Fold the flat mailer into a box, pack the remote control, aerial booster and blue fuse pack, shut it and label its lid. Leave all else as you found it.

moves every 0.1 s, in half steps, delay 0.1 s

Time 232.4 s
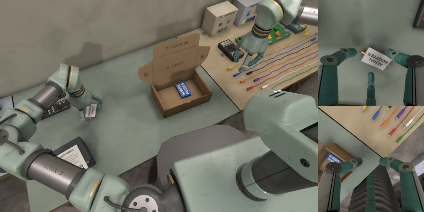C558 R587639391500600500560500420044t500470646i526515646m474515646e649580357 L423680358500600500412500547071t500543646i538479647m462478647e407608290

L497528497t500494499i492504498m508504498
Lt500498500i497502500m503501500
Lt500501500i501499500m500499500
L502500498m497498501
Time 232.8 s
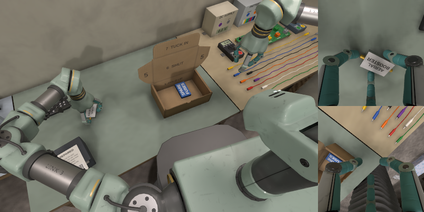C558 R587639391500600500560500420044t500470646i526515646m474515646e649580357 L422685357500600500411500546061t500539646i533481646m467481646e407611290

Lt500496500i496502500m503502500
Lt500496500i496502500
Lt500496500
Lt500496500i496502500m504502500
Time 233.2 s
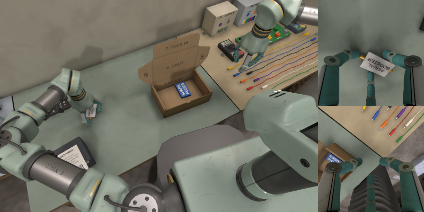C558 R587639391500600500560500420044t500470646i526515646m474515646e649580357 L422685357500600500411500546057t500537646i531482646m469482646e407611290

Lt500496500i496502500m504502500
Lt500496500m504502500
Lt500496500i496502500m504502500
Lt500498499i497502499m503502499
Lt500495499i492505498m507505498
Lt500491497i488507496m512508496
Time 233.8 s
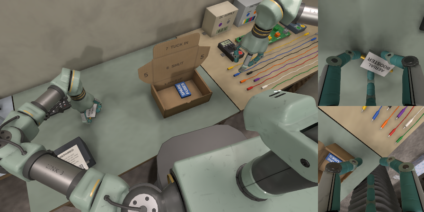C558 R587639391500600500560500420044t500470646i526515646m474515646e649580357 L423685357500600500411500546050t500533646i528484646m471483646e407611290

hold
Lt500491497
Li491505497m511507496
hold
Lm511508496
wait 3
L500494498
L500482498
L502468500
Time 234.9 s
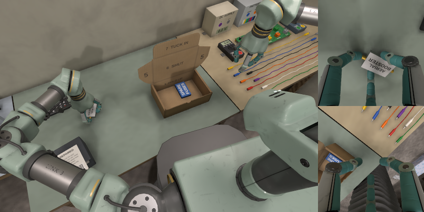C558 R587639391500600500560500420044t500470646i526515646m474515646e649580357 L422685357500600500411500546047t500532646i526485646m472483646e407611290

L504448499
L508436500
L521434502500498500500
L535440502500496500500
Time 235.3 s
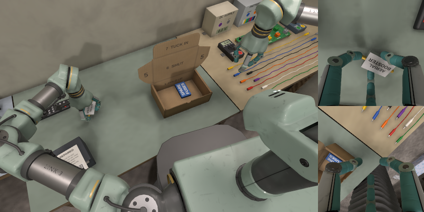C558 R587639391500600500560500420044t500470646i526515646m474515646e649580357 L423678357500600500411500546047t500532646i526485646m472483646e407607289

L553452507500494500500
L568464510500494500500m510509496
L588470509500492500500
L607470509500490500500
